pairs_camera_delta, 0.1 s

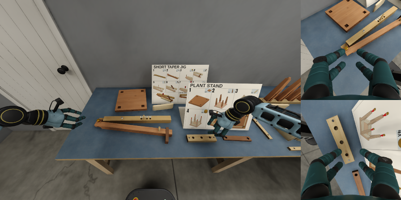R 352 163 578, -17 65 74, 32 -68 66, 41, tips 19 -29 131, 19 28 131, -19 28 131, -19 -29 131. L -369 94 530, 41 18 89, 77 46 -45, 25, tips 18 21 131, 19 -21 131, -19 -21 131, -19 21 131. Base. Head 0 45. Camera 617, 0 -71 -71

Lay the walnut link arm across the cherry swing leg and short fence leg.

R: position x=+78 y=+13 z=+2 rotation rx=-1.6 ry=-1.7 rz=-8.8 grip=+1 thumb thumb_x=+0 thumb_y=+0 thumb_z=+0 index index_x=+0 index_y=+0 index_z=+0 middle middle_x=+0 middle_y=+0 middle_z=+0 ring ring_x=+0 ring_y=+0 ring_z=+0 | L: position x=+0 y=+0 z=+0 rotation rx=+0.0 ry=+0.0 rz=+0.0 grip=+1 thumb thumb_x=+0 thumb_y=+0 thumb_z=+0 index index_x=+0 index_y=-1 index_z=+0 middle middle_x=+0 middle_y=+0 middle_z=+0 ring ring_x=+0 ring_y=+0 ring_z=+0 | base forward=+0 left=+0 turn_left=+0.0 | head pan=-0.1 tilt=-0.1
